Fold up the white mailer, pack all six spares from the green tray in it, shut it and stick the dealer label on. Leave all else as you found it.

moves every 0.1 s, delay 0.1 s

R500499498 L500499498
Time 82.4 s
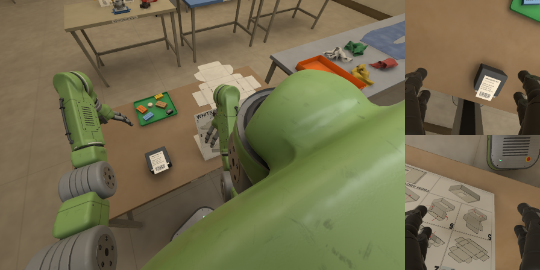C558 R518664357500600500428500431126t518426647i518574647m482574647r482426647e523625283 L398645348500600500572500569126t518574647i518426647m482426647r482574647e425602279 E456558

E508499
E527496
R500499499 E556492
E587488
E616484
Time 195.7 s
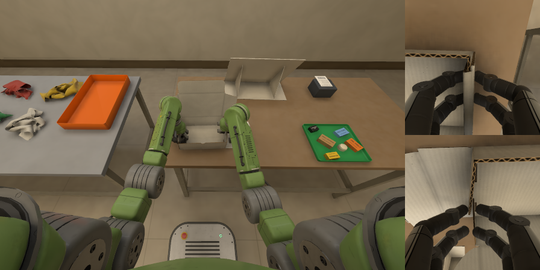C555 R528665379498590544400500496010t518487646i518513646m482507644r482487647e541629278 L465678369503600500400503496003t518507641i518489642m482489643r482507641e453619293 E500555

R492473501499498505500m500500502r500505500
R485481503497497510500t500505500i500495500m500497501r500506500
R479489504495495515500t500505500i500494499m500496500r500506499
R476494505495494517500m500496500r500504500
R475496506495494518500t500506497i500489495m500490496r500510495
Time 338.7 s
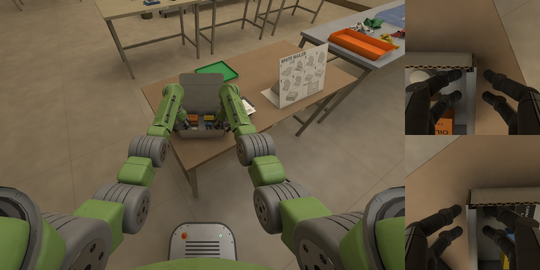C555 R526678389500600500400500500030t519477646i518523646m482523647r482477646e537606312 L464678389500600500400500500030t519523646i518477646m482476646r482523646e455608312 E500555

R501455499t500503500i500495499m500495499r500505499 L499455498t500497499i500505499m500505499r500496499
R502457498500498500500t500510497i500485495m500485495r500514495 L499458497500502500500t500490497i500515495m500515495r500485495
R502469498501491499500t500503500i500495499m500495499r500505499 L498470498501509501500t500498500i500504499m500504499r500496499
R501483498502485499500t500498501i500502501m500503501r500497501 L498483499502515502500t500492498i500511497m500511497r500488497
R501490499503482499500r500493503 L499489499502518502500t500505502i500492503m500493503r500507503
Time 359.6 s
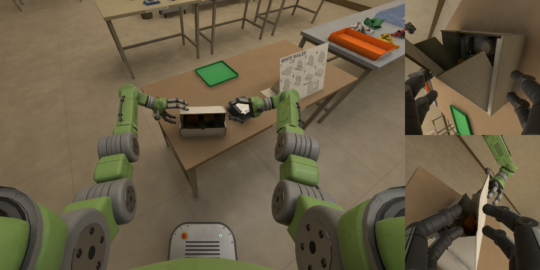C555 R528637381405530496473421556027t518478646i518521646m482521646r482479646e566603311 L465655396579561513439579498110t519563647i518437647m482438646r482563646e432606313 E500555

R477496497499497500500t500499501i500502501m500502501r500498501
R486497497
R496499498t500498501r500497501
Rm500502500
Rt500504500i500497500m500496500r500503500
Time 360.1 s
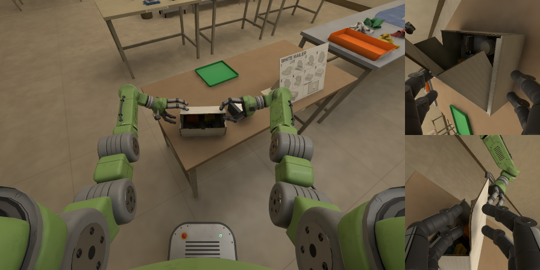C555 R521637381405530492471422556027t518478647i518522647m482522647r482478647e562603311 L466655396579561513439579498110t519563647i518437647m482438646r482563646e433606312 E500555

Rt500505500i500494500m500494500r500505500
Rt500505500
Rt500505500i500494500m500494500r500505500
Rt500505500i500494500m500494500r500505500
Rt500505500i500494500m500494500r500505500
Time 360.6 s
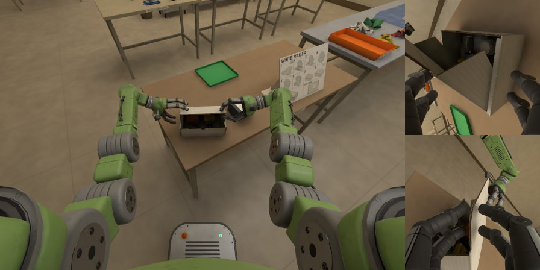C555 R521637381405530492471422556015t518485647i518516647m482515647r482484647e562603311 L465655396579561513439579498110t519563647i518437646m482438646r482563646e433606312 E500555

Rt500505500i500494500m500494500r500505500
Rt500505500i500494500m500494500r500505500
Rt500505500i500494500m500494500r500505500
Rt500505500i500499500m500495500r500505500
R499499498501500500500t500501500i500500499m500498499r500503500
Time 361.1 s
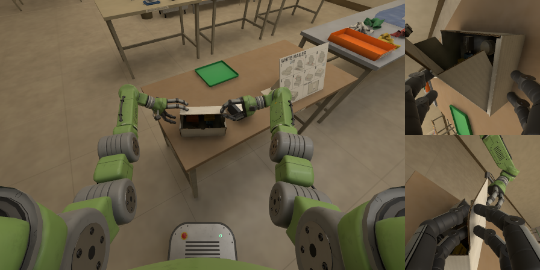C555 R521636381405530492471422556001t518492647i518509648m482508648r482490647e562603311 L465655396578561513439579498109t519563647i518438647m482438646r482563646e433606312 E500555

R499501497507500500500t500512494i500480490m500481490r500518491
R499503495514500501500t500523486i500464477m500466477r500533479e499505496 Le500505502
R500505494517500501500t500530478i500455464m500457465r500543465 Li500504501
R500505495518500501500i500457466m500459467 Li500503501
R501505495518500501500t500529480m500461469 Li500502501
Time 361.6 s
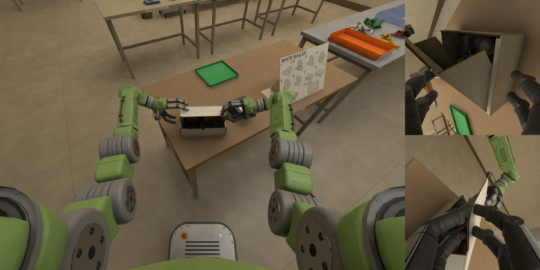C555 R521638379405530499472412539000t519494646i518507646m482504646r482491647e562606307 L465655396578561513439579498108t519563647i518440647m482438646r482563646e433608312 E500555

R501505496517500501500i500458468 Li500501501
R501505497518500500500r500543466
R500505497518500500500 Li500499500
R500505497518500500500
R500506497519500500500 Li500498499
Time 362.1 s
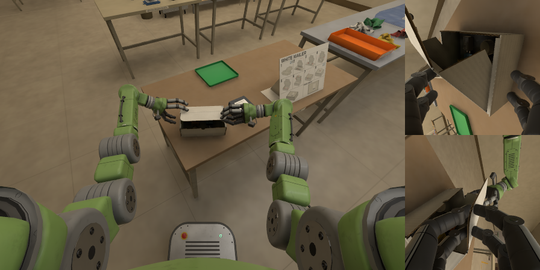C555 R521641378404527507474404510000t519495645i518507646m482503645r482491647e561614300 L465655396578561513439579498107t519563647i518440648m482438646r482563646e433608312 E500555

R500506498519501500500 Li500498499
R500505499518501501500
R500505499518500500500
R500506500519500500500
R500505500519501500500
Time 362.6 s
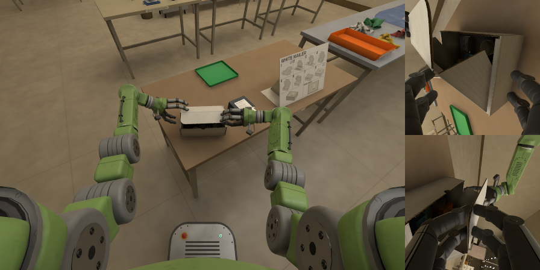C555 R521645378404522515475406478000t519495645i518507646m482503645r482491647e560621295 L465655396578561513439579498109t519563647i518438647m482438646r482563646e433608312 E500555

R500505500519501500500
R500505501519501500500
R500504501516501500500
R500500499503500500500
R500495498490500499500
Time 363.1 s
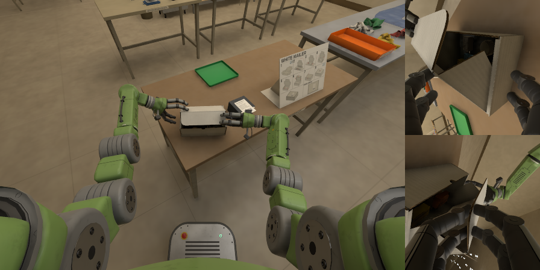C555 R521648379403515521476416452000t519495645i518507646m482504645r482491647e560625293 L465655396578561513439579498110t519563647i518437647m482438646r482563646e433608312 E500555

R500493497484501499500
R500492497483501499500m500462470r500544464
R500492497483500499500
R500493498483500498500
R500493499483500498500
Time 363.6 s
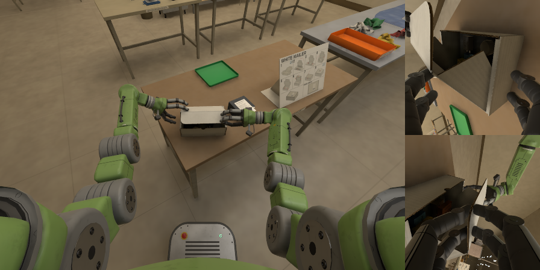C555 R521644378404522516475405480000t519495646i518507646m482504645r482492646e560622294 L465655396578561513439579498110t519563647i518437647m482438646r482563646e433608312 E500555

R500493499484500499500t500522486i500466478m500469479r500535475
R500496499490500499500t500508496i500487495m500488495r500514494
Rt500499500i500501500m500501500r500500501
R499499498t500499500r500499500
Rt500499500i500502500m500501500r500499500
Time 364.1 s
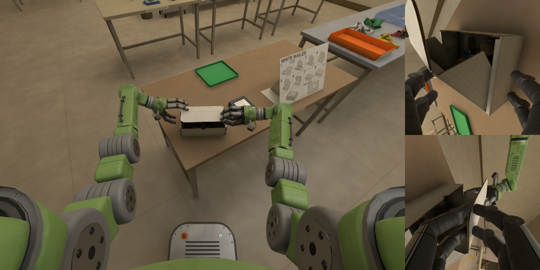C555 R521642378404526511474403498000t519492646i518508647m482506646r482490647e560618297 L465655396578561513439579498110t519563647i518437646m482438646r482563646e433608312 E500555

Rt500499499i500502499m500501499r500498499
Rt500495500i500505500m500507500r500495499
Rt500492500i500507500m500511500r500493499
Rt500494501i500508501r500496500 Li500502500
Ri500506500m500505500
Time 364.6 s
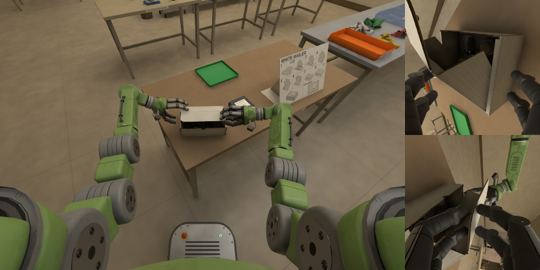C555 R521642378404526511474404498012t519486646i518515646m482513646r482485646e560618297 L465655396578561513439579498110t519563647i518437646m482438646r482563646e433608312 E500555

R502499499t500497500m500503500r500498500
R511498499499500500500t500492500i500506500m500507501r500493500
R520498500497500500500t500493500i500504500 Li500501501
R523498501496500500500r500495500
R522498500497500500500m500502500
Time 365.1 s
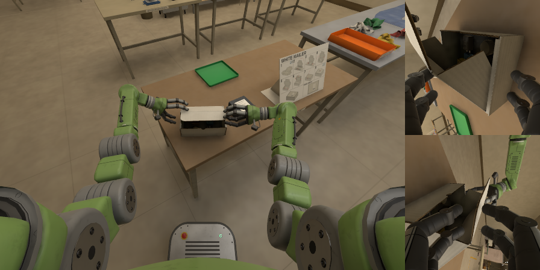C555 R527642379404526511474404501028t519478647i518522647m482522647r482478647e562617298 L465655396578561513439579498110t519563647i518437646m482438646r482563646e433608312 E500555

R514498499
Li500502500
hold
hold
R502499499501499499500t500494500i500506500m500506500r500495500
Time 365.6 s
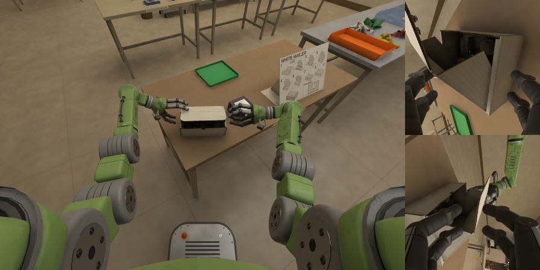C555 R531642379404526510474404503029t519477647i518522646m482523647r482477647e565615300 L465655396578561513439579498110t519563647i518437647m482438646r482563646e433608312 E500555

R504499499502498497500t500489500i500511500m500511500r500489500
R505498499503497497500t500486500i500515500m500515500r500485500
R505498499503497497500
R505498499503497497500t500494500
R504498499503497497500
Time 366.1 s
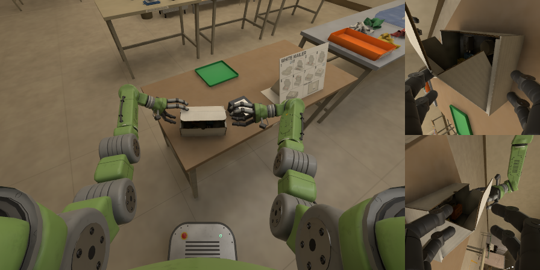C555 R534642379405530507469405497057t519463647i518536647m482537647r482463647e566613302 L465655396578561513439579498110t519563647i518437646m482438646r482563646e433608312 E500555

R504498499504497496500m500501500r500499500
R504498499504498496500
R504498499504497497500
R504499499504497496500t500497500i500503500m500503500r500497500 Li500502501
R504500500504497496500t500492500i500508500m500508500r500492500
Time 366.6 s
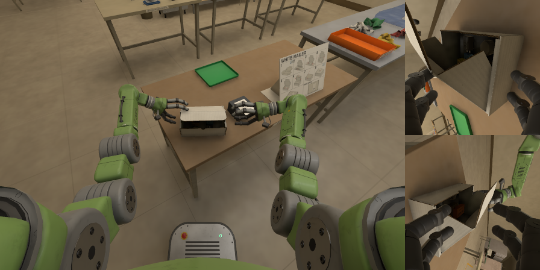C555 R536641379407535504464407490060t519462647i518538646m482538647r482462647e567611304 L465655396578561513439579498110t519563647i518437646m482438646r482563646e433608312 E500555

R503501500504497496500t500487500i500514500m500514500r500486500
R502501500503497496500t500483500i500517500m500517500r500483500
R502501500503497496500t500482500i500519500m500519500r500481500
R501502499503497497500t500484500i500517500m500517500r500483500
R500503499503498497500 Li500502500
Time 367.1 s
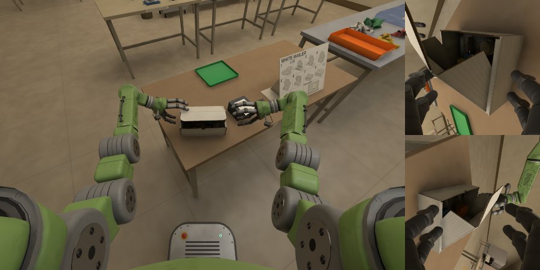C555 R538642380409542502459411482096t519444647i518555647m482556647r482444647e568609306 L465655396578561513439579498110t519563647i518437647m482438646r482563646e433608312 E500555

R500502500503498497500
R500502500503498498500
R500502500502498498500
R500503500502498497500
R500502500503498497500
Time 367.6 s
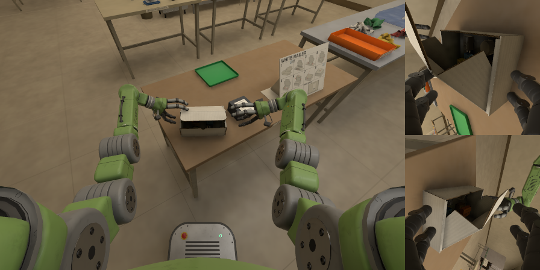C555 R538645380411546500455414475117t519433647i518567647m482567647r482433647e568609307 L465655396578561513439579498110t519563647i518437647m482438646r482563646e433608312 E500555

R500502499503498498500
R500502499502498498500
R499502500502498497500
R499502500503498497500
R500503500503498497500
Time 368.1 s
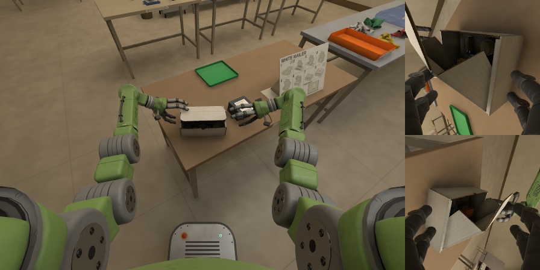C555 R538647381414550499452418469117t519433647i518567647m482567647r482433647e567608308 L465655396578561513439579498110t519563647i518437647m482438646r482563646e433608312 E500555

R500502500503498497500
R500502499503498498500
R500502499503498498500
R499502500502498497500t500497500i500503500m500503500r500497500
R497502500503498497500t500494500i500506500m500506500r500494500
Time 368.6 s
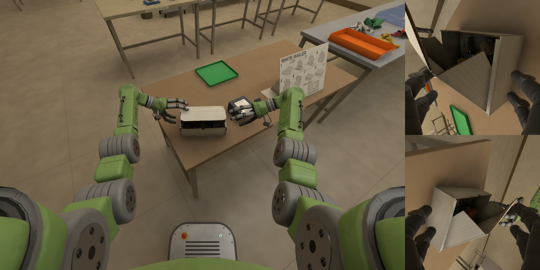C555 R539648381416554498450422463117t519433647i518567647m482567647r482433647e567609309 L465655396578561513439579498110t519563647i518437647m482438646r482563646e433608312 E500555

R494503499503498497500
R488503498
R483501498
R481501498
R481501498500500501500 L501499497
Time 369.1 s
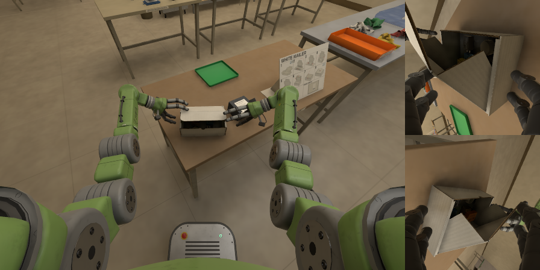C555 R533650382418557498448424460126t519427647i518573647m482573647r482427647e564611308 L465655396578561513439579498110t519563647i518437647m482438646r482563646e433608312 E500555

R486505497502499504500e496509501 L505501494500499497500e501499501
R493509497503498507500 L509503490500498494500
R498507497502498506500 L507502492
L503500496501499498500
hold
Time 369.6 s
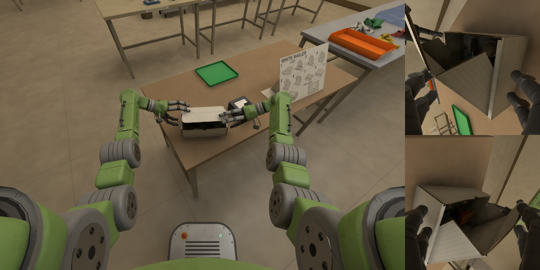C555 R528653381414551497455422456126t519427647i518573647m482573647r482427647e562614308 L468656393581556515444582496109t519563647i518438647m482438646r482563646e433610309 E500555

L500499498500500500500
Li500501500
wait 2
Li500500501
L500500499
hold
L500500498
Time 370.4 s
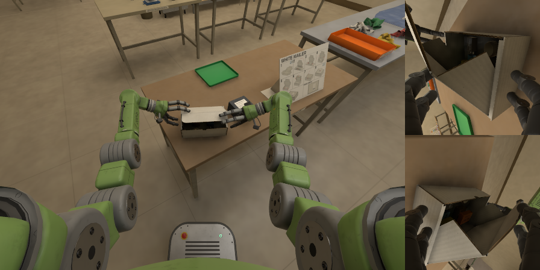C555 R528653381414551497455422456126t519427647i518573647m482573647r482427647e562614308 L468656393582556515444583496110t519563647i518437647m482438646r482563646e433610309 E500555

Li500501500
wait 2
R498505498502499504500 L501500498501500499500t500497501i500502501m500505501r500496501
R496510497503499507500t500502500i500498500m500498500r500502500e502499503 L502500498501500498500t500492501i500511502m500513502r500487502e500506501
R496509497503499506500t500504501i500494502m500495502r500505502e501497502 L502500498501500497500t500483502i500524502m500526502r500474502e499505502
R497504498503499504500t500509503i500487504m500487504r500513504e501496502 L502500499501501497500t500479501i500533501m500531500r500469500e499501503
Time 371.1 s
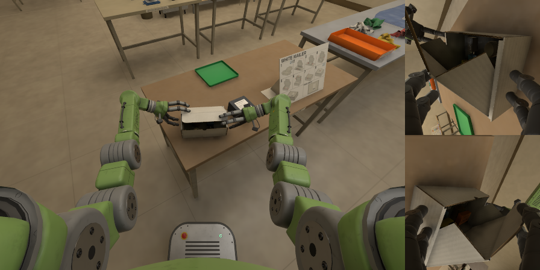C555 R527655381411546497460421454126t519428647i518572647m482573647r482428647e562614308 L468656393582554515445584497107t519560647i518437647m482442647r482559647e433611309 E500555

R497503498503498503500t500507502i500490503m500490503r500511503 L502500499500501497500t500478499i500536498m500532497r500468497
R497502498502498502500t500506501i500491502m500491502r500512503 L503500499500500497500t500509498i500491498m500483499r500514498
R495502498502499503500t500504500i500491502m500494501r500513503 L505500498501500496500t500515497i500483496m500473499r500519497
R494503497502499504500t500503500i500493501r500513503 L506501498501501495500t500509498i500487497m500479500r500514498
R494504497502498504500t500501500i500498500m500498500r500510503 L505501498501501495500t500506498i500493498m500490498r500512497
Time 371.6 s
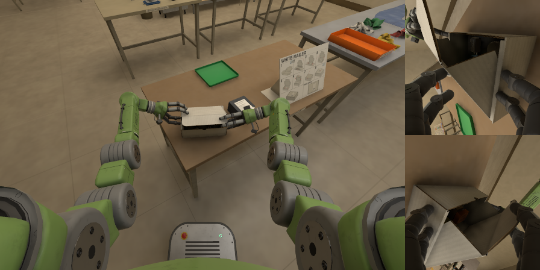C555 R526657381409542498465422449109t519437649i518562650m482562650r482430647e563614309 L469656393585550515450586497088t519554647i518450648m482455649r482551648e433612309 E500555

R494504498501498504500i500499499m500498499r500510502 L504500499501500496500t500502499m500497499r500506498
R493504497501497504500t500501499m500497499r500511502 L505501499501500496500t500501500i500500501r500505499
R492504497502497504500i500499499m500496500 L505502499500500495500t500499501r500501500
R491505498t500503499i500498499m500495500r500512502 L505502499t500497502r500496501
R491505498501497502500t500503500i500497499m500494500r500513502 L505503499500500496500t500494502i500501500r500493502
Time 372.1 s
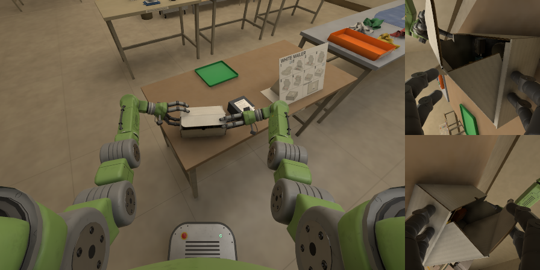C555 R526658381408538499468423445103t519438648i518558649m482562649r482431646e563614310 L469656394588546515454589498103t518562644i518443647m482445647r482563645e432612311 E500555

R491505497501496502500t500503500r500513502 L506503499t500489503i500508501m500508501r500488503
R491505497t500503500i500497499m500493500r500513502 Lt500481502i500519500m500520500r500476502
R491505497500496502500t500504500i500497500m500493500r500514503 Lt500472501i500532498m500533497r500463500
R490505497500496502500 Lt500469499i500534495m500534495r500459497
Rt500504500i500497500m500491501r500515503 L510499499501500495500t500477500i500519498m500515498r500469499
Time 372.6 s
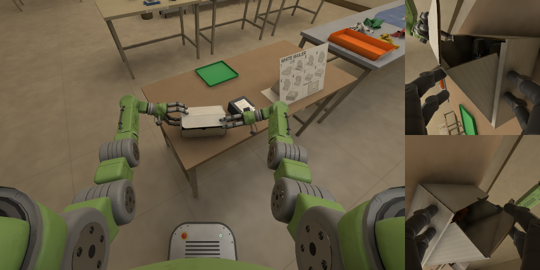C555 R527660382408540500467425443094t519443647i518553648m482560648r482434645e564614310 L469657393588546515454589498082t518555646i518458647m482462647r482555646e432611311 E500555

R489504496499497503500 Li500513498m500502500r500474498
R488505496499497503500 Lt500489500i500502499m500489502r500483499
R487505496t500504500i500496500m500491500r500516503 Lt500493500i500495500m500483502r500490500
R487505496498498503500 L512499499t500503501i500483500m500474502r500501500
R487506497 L512500499t500496501i500490500m500485501r500494500
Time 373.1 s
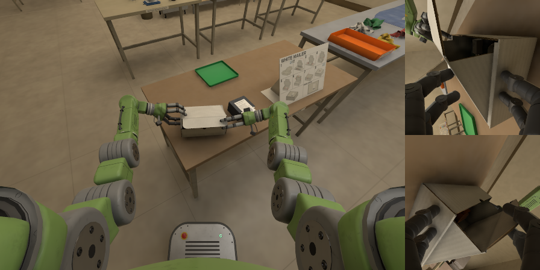C555 R527660383408540501467427440090t519446647i518552648m482558647r482435645e564615310 L468657394588546515454589498067t518548646i518465646m482471646r482550646e431612311 E500555

R487507497498498502500 Lt501499501i500488500m500486500r500497501
R488508497498498501500 Lt501493501r500492501
R488510497496499503500 Lt501495502i500493500m500493500r500494502
R488513497492501505500 L510501499t501493502i500496500r500492502
R487514498488503506500 L510502499t501492502r500490502
